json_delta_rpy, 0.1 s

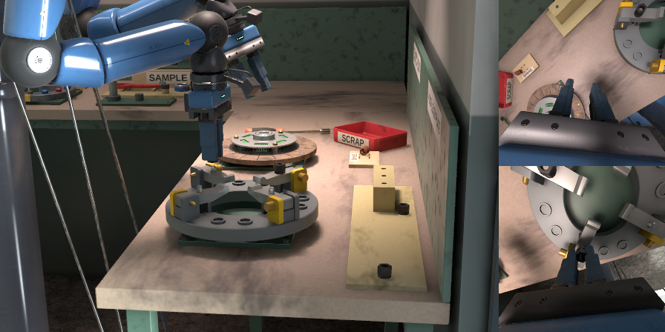R 295 -115 125, 0 0 -100, -41 -91 -1, 18. L 400 66 208, 38 -18 -91, -85 -45 -27, 30. Base. Camera 228 -1557 511, 9 96 -28, 99 -10 -2

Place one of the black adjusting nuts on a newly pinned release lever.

{"right": {"position": {"x": 0.6, "y": 0.2, "z": -2.1}, "rotation": {"roll": -0.2, "pitch": 0.1, "yaw": -0.7}, "grip": 0.00}}
